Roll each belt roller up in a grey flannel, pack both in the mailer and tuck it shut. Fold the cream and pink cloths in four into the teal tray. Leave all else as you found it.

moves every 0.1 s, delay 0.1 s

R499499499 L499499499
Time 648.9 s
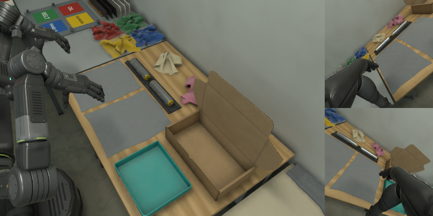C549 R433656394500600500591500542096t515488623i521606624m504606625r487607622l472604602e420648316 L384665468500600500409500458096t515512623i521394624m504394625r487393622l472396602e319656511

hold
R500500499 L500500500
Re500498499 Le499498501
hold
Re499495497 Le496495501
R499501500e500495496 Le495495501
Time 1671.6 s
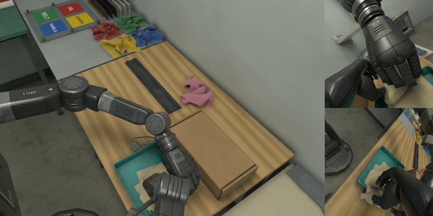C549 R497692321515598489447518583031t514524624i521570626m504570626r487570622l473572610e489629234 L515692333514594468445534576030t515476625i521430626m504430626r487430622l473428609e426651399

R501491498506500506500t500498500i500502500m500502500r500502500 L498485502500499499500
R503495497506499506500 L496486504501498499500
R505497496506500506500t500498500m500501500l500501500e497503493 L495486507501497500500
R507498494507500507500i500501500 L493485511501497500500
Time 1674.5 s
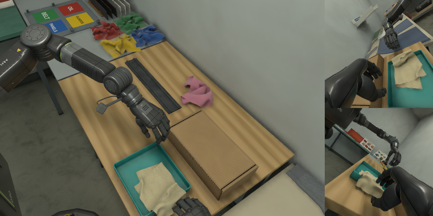C549 R515695311470582549456443569039t515520624i521574626m504574626r487574622l472576610e485650225 L492676368517598488421521558033t515477625i521429626m504429626r487428622l473426609e399621427

R491499494502513501500t500501500i500499500e483502475 L493505488501493501500
R490499494503515501500t500503500i500498500r500499500l500499500e478506472 L493506486501491502500r500502500
R489499493503516501500t501507499i500496499m500498499e475506471 L492507486501491502500t500499500i500501500m500501500r500501500l500501500
R490499494503515501500t500502500i500498500r500498500l500498500e476504474 L493507486501492502500t500499500i500501500m500501500r500501500l500501500
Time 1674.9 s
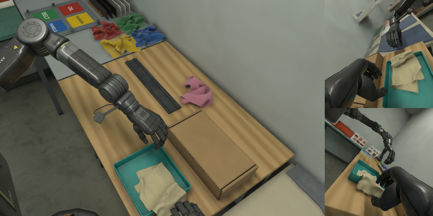C549 R512695309479580556471440575036t515522624i521572626m504573626r487573622l472575609e476651214 L490678363516598491415518549032t515477625i521430626m504430626r487430622l473427609e401610421

R491499496502513501500t500499500m500498500e480503479 L494506489500493501500e507478482
R493499498502511501500i500501500e483503484 L495505492500494501500e506484485
R494499498501510500500e484503486 L495504492500494501500e506490489
R494499497501509500500t500501500i500499500r500499500l500499500e485503487 L496504492501494501500t500499500i500501500m500501500r500501500l500501500e506496493
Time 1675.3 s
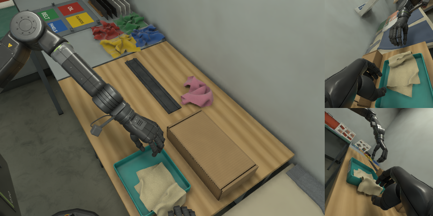C549 R509695307489578562486437577033t515523624i521571625m504571625r487572622l472574609e468652206 L488682359515599493410516541030t515476625i521431626m504431626r487430622l473428609e403604415

R493499497501508500500t500501500i500499500e486503489 L496504492501495501500
R493499498502508501500e485505489 L496505492500495501500
R494499498502509501500m500499500l500499500e485505490 L496504492500496501500
R493500499502510500500e483505489 L496506491500495501500
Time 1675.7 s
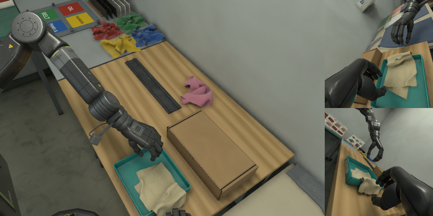C549 R507695306496577564496436577032t515523624i521570625m504571625r487571622l472573609e462654202 L487684355514599495407515534028t515475625i521432626m504431625r487431622l473429609e406605414

R492500499501511500500e482505489 L496507489500494501500
R490502501501512500500t500501500r500499500e479511489 L496509488501493502500
R488504502502513500500e476518490 L496510486501493502500e513516496
R487505504503515499500t500502500m500499500l500499500e474523492 L496512485500492502500e515522498
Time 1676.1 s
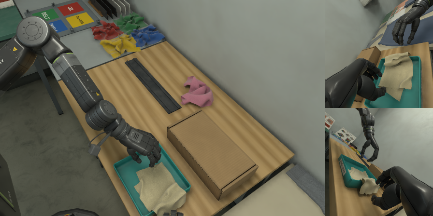C549 R504696306507576565509435575031t515523624i521570625m504570625r487570622l472573609e454658197 L486687351512599497404512525028t515475625i521432626m504432625r487431622l473429609e410609412

R487505506502515499500t500501500i500499500e475522494 L496513486500492502500e515518494
R487505508502514499500t500502500e478521497 L496512486500493501500t500499500i500501500m500501500r500501500l500501500e515511488
R487506508502513499500t499500500e482519499 L497513486501493501500
R488507508502513499500r500499500 L497512487501493502500
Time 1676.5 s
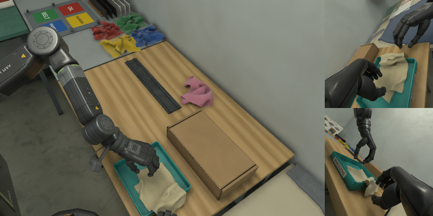C549 R500699308521573565524432569029t515525624i521569625m504569625r487570622l472572610e445666196 L484693345510600498402510515028t515475625i521432626m504432625r487432622l473429609e416615409

R489506508502511499500 L498510488500494502500
R490504507502509499500i500499500l500499500 L498508491500495501500
R492503506501507499500 L498507493500497500500
R495502504501505500500t501501500 L498504496500498500500
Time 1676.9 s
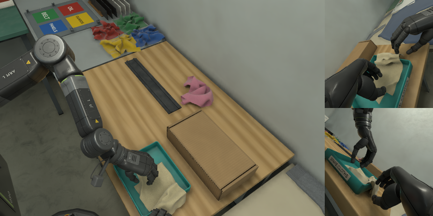C549 R496701311532571563533430563029t514525624i521568625m504569625r487569622l472571610e441671196 L484697340507600500400507506027t515474625i521433626m504432625r488432622l473430609e420618405

L499501498
hold
R499499501
hold
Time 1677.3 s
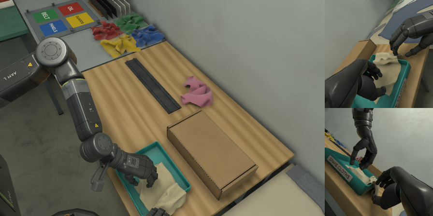C549 R495702311534571562535429561028t515526624i521568625m504569625r487569622l472571610e441672196 L484698339507600500400507505027t515474625i521433626m504432625r488432622l473430609e420619404

hold
hold
R500499502
L500500502
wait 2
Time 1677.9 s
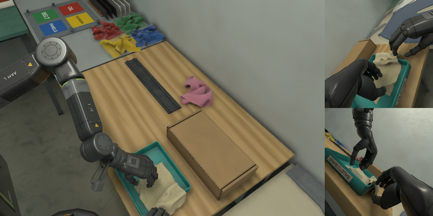C549 R495702312534571562535429561028t515526624i521568625m504569625r487569622l472571610e441672196 L484698339507600500400507505027t515474625i521433626m504432625r488432622l473430609e420619404

hold
R500499502501500502500t500499500i500501500r500501500l500501500
R501500503502500504500t500498500i500502500m500501500
R503501504504500507500
R504501504505500509500t500498500i500502500m500502500r500501500l500502500
